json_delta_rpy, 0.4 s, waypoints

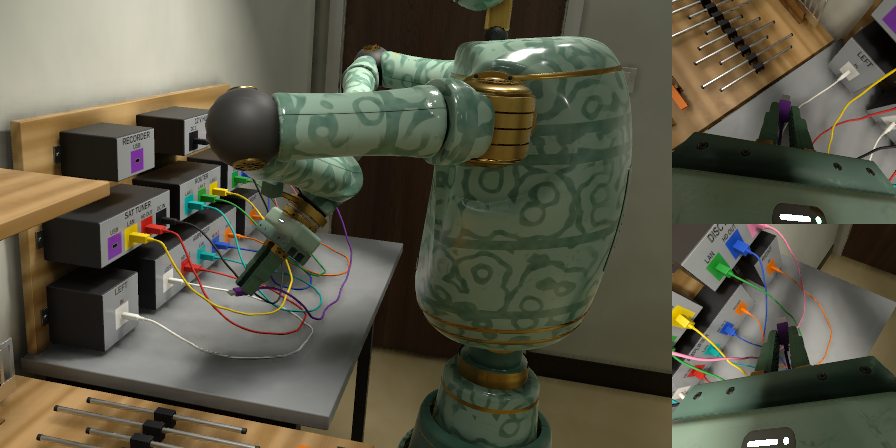R 408 -237 209, 47 -49 -74, -73 -69 0, 15. L 393 222 145, 50 44 -75, 65 -76 -1, 15. Base. Camera 82 1110 531, 19 -94 -29, -97 -22 7

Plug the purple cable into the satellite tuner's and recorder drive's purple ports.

{"right": {"position": {"x": 38.1, "y": 138.0, "z": 67.4}, "rotation": {"roll": 0.0, "pitch": 0.3, "yaw": 22.5}, "grip": 0.00}, "left": {"position": {"x": 69.9, "y": 2.0, "z": 29.2}, "rotation": {"roll": -0.6, "pitch": -0.2, "yaw": -21.8}, "grip": 0.00}, "base": {"forward": 0.2, "left": 0.0, "turn_left": 0.0}}
